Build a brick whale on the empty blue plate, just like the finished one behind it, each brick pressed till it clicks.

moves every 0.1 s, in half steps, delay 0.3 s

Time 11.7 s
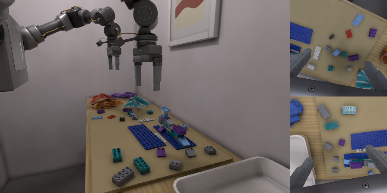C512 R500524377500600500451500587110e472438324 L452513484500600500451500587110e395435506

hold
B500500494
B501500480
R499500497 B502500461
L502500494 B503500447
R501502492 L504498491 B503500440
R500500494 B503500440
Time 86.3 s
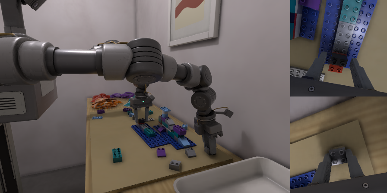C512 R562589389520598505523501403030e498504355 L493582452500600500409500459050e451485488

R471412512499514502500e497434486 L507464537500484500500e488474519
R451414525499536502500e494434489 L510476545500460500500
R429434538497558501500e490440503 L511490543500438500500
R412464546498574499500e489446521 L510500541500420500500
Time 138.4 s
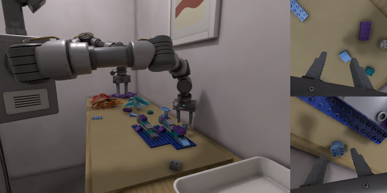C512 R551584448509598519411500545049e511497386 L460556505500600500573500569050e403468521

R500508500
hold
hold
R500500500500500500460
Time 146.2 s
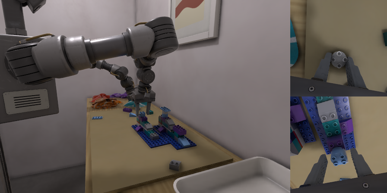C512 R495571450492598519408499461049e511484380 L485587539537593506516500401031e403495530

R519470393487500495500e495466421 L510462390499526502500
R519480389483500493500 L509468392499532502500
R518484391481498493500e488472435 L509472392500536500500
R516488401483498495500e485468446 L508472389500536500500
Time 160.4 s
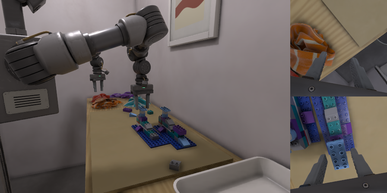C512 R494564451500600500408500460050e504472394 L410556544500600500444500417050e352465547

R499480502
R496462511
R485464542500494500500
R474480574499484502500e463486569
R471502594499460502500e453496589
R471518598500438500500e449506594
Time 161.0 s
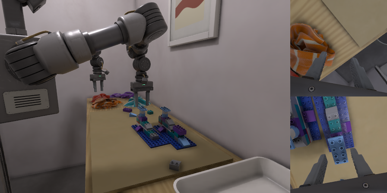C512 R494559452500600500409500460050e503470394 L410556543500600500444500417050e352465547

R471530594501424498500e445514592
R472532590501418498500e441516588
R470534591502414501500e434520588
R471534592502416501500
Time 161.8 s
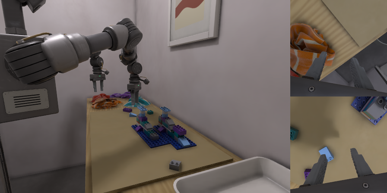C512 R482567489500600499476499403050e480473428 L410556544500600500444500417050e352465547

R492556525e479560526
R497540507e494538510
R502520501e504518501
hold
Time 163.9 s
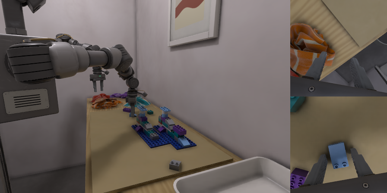C512 R478589502500600500501500400050e468497443 L410556544500600500444500417050e352465547

R500500500500500500460
R500500500500500500469
hold
hold
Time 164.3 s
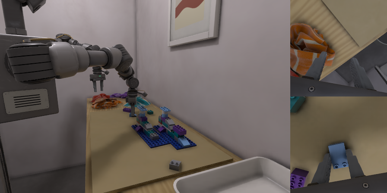C512 R478589502500600500501500400031e468497443 L410556544500600500444500417050e352465547

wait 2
R500482500
R500462500
R500430500
R498408499
R498396499
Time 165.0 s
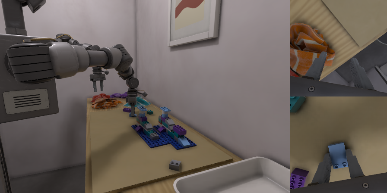C512 R478588502500600500501500400030e468497443 L410556544500600500444500417050e352465547

R499396497
R501408498
R500422500
R500446500
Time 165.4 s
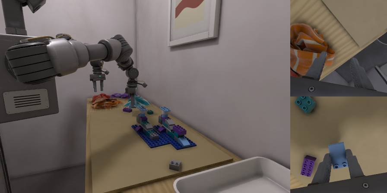C512 R477571502500600501501501400030e468485441 L410556544500600500444500417050e352465547

R500464500
R500482500
hold
hold
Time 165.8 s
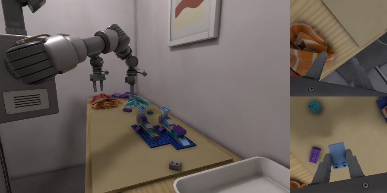C512 R477555502500600500500500400030e465475440 L410556544500600500444500417050e352465547

hold
B500500496
B500500485
B500500469
R504500495 L505498498 B500500454
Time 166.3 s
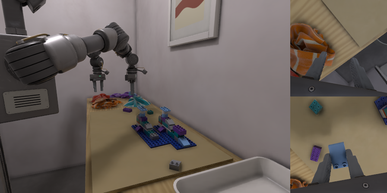C512 R478553502500600500501500400030e464474440 L410556544500600500444500417050e352465547

B500500442
R504500495 L506498496 B500500434
L501500496 B500500430
B500500431
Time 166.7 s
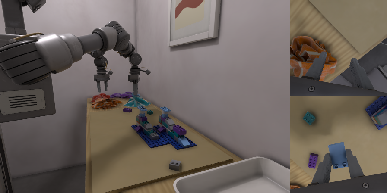C512 R485553492500600500492500400030e467474432 L421556540500600500437500422050e364465548

B500500436
B500500444
B500500456
B500500470
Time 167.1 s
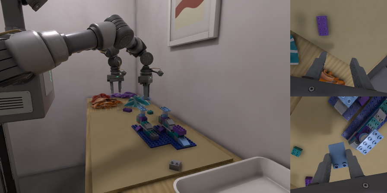C512 R502553465500600500472500404030e472474410 L449556525500600500422500437050e395465545

L497500503 B500500486
R498500506 L496500505
hold
hold
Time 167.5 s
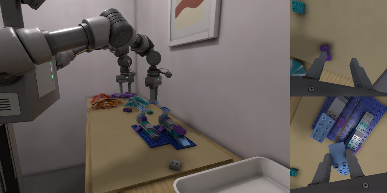C512 R510553446500600501459500409030e472474395 L466556511500600500414500448050e415465539

hold
hold
R501510481500510500500 L517508500498500499500
R502524464500524500500 L535518503494500498500
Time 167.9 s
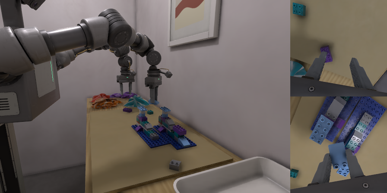C512 R510553446500600500459500409030e472474395 L466556512500600500414500449050e415465539

R508542437500542500500e548510424 L564532502490500494500
R510554416499556502500e553514405 L587542503486500492500e538554496
R509562402502566501500e555526395 L598550503485498490500e549564492
R509564402502566501500 L599552506485498490500
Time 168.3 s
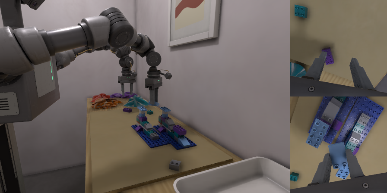C512 R510555442500600500452500412030e475475391 L469557512501600498414500449050e417467539

R509564404500556500500 L599554506487498490500
R506564410499542502500 L597552507489500491500
R505566424499526502500 L582554505
R504564441500514500500 L565552505497500497500
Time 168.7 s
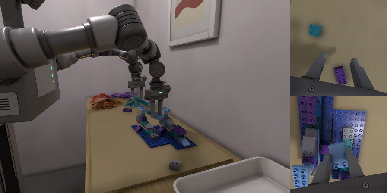C512 R512567424500600501419501441030e486480370 L488567513507599488415499448050e426478537

R499552470 L540544503
R497536490 L519532501
R497516503 L504516501
hold
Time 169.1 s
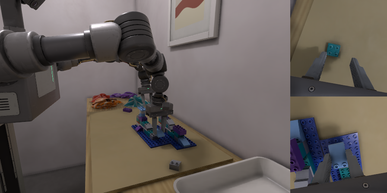C512 R514581408500600501409500459030e492489355 L505578514510598483415499448050e438488528

L498500499
hold
hold
R500500500
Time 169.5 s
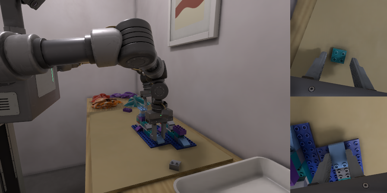C512 R513585407500600500408500460030e492492354 L507582515510598482415500448050e440491526

hold
R499500504499500502500
R496502505
R496502505
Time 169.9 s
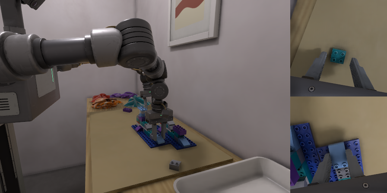C512 R513585407500600501408500460030e492492354 L507582515511598483415500448050e440491526

R499502504
R499502502
R500504500
R498504499
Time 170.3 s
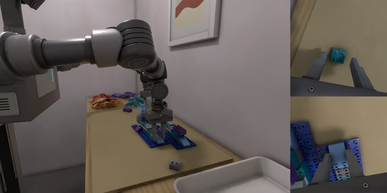C512 R513586408499600500408499460030e492493355 L507582515511598483415500448050e440491526

R497504501
R497510501
R500518500
R500524500
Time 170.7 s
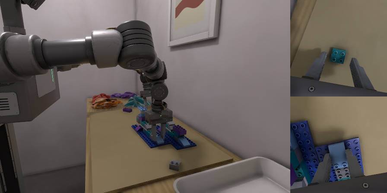C512 R513586408499600500408499460030e492493356 L507582515511598483415500448050e440491526

R500530500
hold
hold
hold
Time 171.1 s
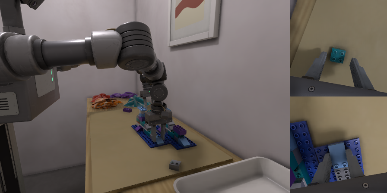C512 R513587408500600500408500460031e492494356 L507582515511598483415500448050e440491526

R500514500 L504520501
R500504500e499492504 L504536501
R500502500e499492504 L504542501500498500500
R500500500 L502530501
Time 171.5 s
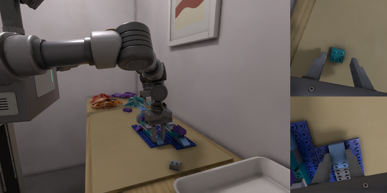C512 R513587408500600500408500460030e492494356 L506582514511598483415500448050e440491526

L500516500
hold
hold
R500500500500500500519 L500500500500500500460
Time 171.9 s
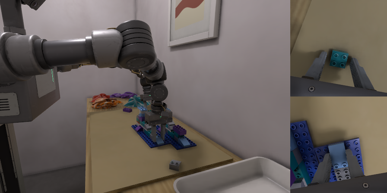C512 R513587408500600500408500460030e492493356 L507589515511598483415500447050e441496526

L500500500500500500460
L500500500500500500460
hold
L500500500500500500464
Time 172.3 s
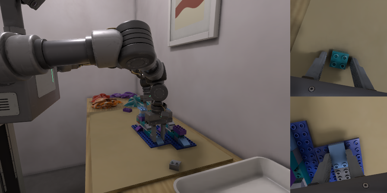C512 R513587408500600500408500460030e492493356 L507589515511598483415500447050e441496526

hold
hold
hold
hold
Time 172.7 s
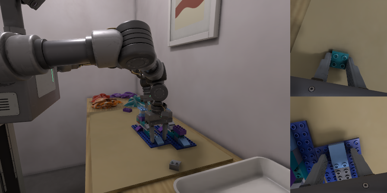C512 R513588408500600500408500460049e492493356 L507589515511598483415500447031e441496526

hold
R500482494 L499480497
R503466488 L500456494
R507462473500494500500 L500428478
R509472456500486500500 L500414457500502500500
R512482453500466500500 L499420433
R512490460500444500500 L499436411499504502500
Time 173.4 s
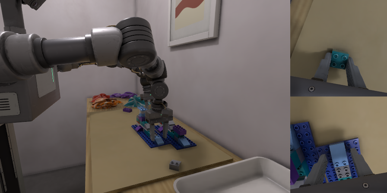C512 R513584407500600500408500460049e492491355 L507586515511598483415500447031e440494526

R509494467500428500500 L500456399499504502500
R509494467498418499500 L502468395499504502500
R509494467498416499500e494472487 L500474392500504500500
R510496465500414500500e494472483 L499474390500506500500
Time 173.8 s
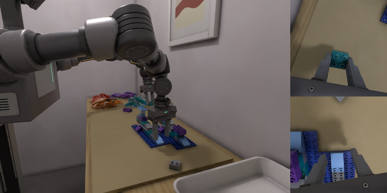C512 R515580399500600500420500440049e492486348 L507570502511598483414500448031e440484524

R510496465500414500500 L501474390498506499500
R510496465500414500500e498492473 L501474390
R510496465500414500500e498494473 L499474390500504500500
R508500464500414500500e499504470 L500474392500506500500
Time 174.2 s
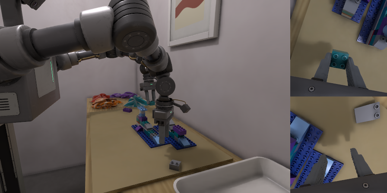C512 R518579392500600500467500405049e491481344 L508564480510598482413500451031e445480515

R510498465500414500500e499502471 L501474390500506500500
R508500464500414500500e500508472 L499474390500504500500
R510498465500414500500e499502471 L499476390500504500500
R509500467500418500500e499510470 L501484390498504499500
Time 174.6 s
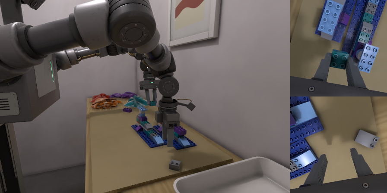C512 R520578385500600500527500404049e491480338 L508559458509598482411500454031e450477503

R510500465500430500500e499508471 L502508395498504499500
R510504465500444500500 L500536403500504500500
R511506463500466500500e498508473 L500570426500504500500
R511512463500484500500e499516471 L500592452
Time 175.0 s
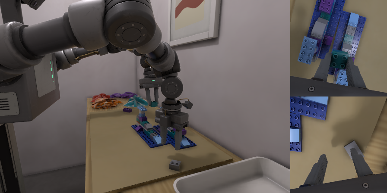C512 R522578378500600500577500436049e490481332 L508554435509598481410500457031e454474486

R507520473498494499500e501524477 L501594477498502499500
R504522489e502520490 L500584489
R501514496 L500562496
L500542500
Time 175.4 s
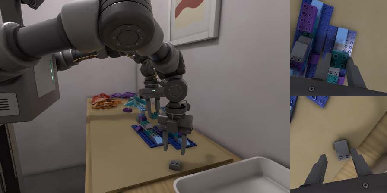C512 R524580370500600500591500459049e490483326 L509566419508598481409500459031e458483473

R498500499 L500520500
hold
hold
hold
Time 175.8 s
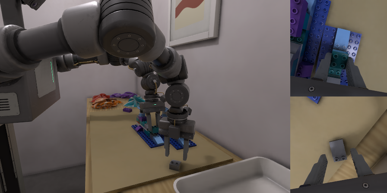C512 R525583369501600499592499460049e490486325 L509580418508598481408500460031e460492472

L499500502
L499502502
L500506500
L500506500
L501504503
L501502503
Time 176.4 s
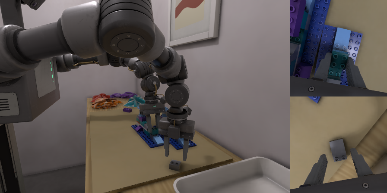C512 R524583369501600499592499460049e490486325 L509581417508598481408500460031e460493472

L499508502
L500514500
L500520500502500501500
L500524500
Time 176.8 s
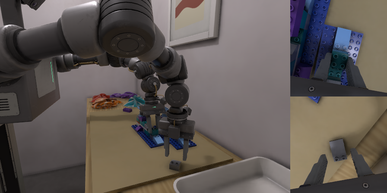C512 R524583368501600499592499460049e490486325 L509582418508598480408499460031e460494472

L500520500
hold
hold
R502520501502498501500 L500512500
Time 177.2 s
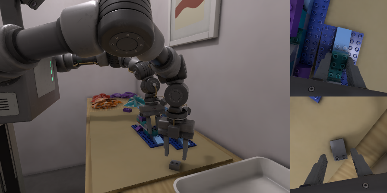C512 R524582369501600499592499460049e490486325 L509583417508598481408500460031e460495471

R502534501 L499502502
R503538499 L499500502
R502528501
hold
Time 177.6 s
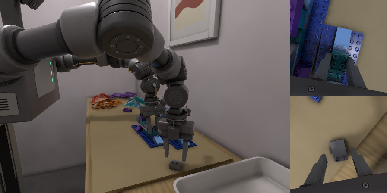C512 R524585369500600500592500461049e491486325 L509583418508598481408500460031e460495471

hold
R500500500
R500500500500500500460 L500500500500500500519
R500500500500500500460
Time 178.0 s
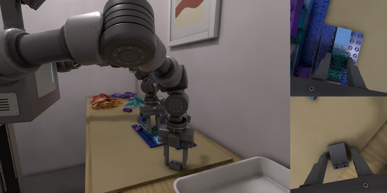C512 R524590369500600500592500461049e491490325 L509583418508598481408500460031e460494471

R500500500500500500460
R500500500500500500460
hold
hold
